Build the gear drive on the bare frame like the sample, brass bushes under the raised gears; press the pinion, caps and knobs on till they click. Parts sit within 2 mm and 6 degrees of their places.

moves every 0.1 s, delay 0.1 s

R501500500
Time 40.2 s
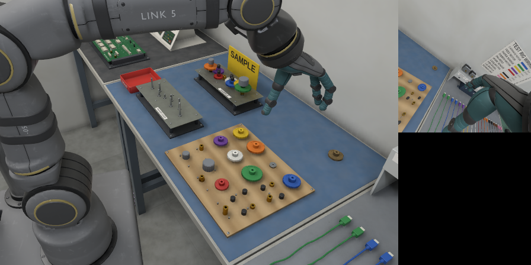C539 R539583361500600500597500525081t513490603i518589604m503590605e438549341

B501505500
B502518500
B504534500
B506545500
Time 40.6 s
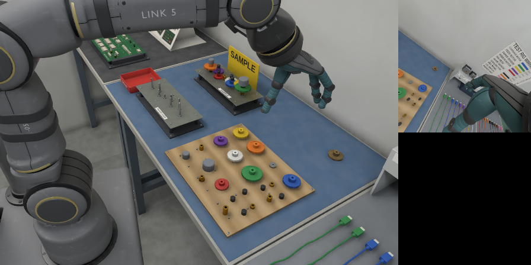C539 R539583364500600501597500525081t513490603i518589604m503590605e437549344

B506545500
R501500500 B504534500
B502517500
hold
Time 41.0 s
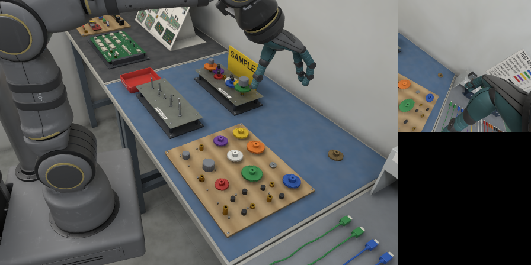C539 R536583382500600500597500525081t513490603i518589604m503590605e435549360

hold
hold
hold
hold
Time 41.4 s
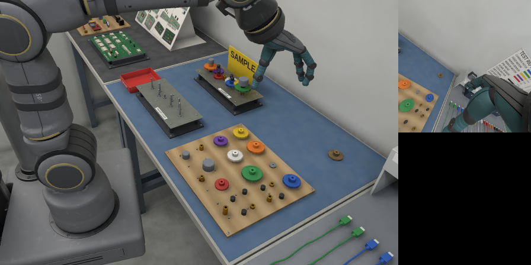C539 R536583381500600500597500525081t513490603i518589604m503590605e435549361

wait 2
R501503500e500503500
R501509500e500509500
R501518500e500518500
R501525499e500524500
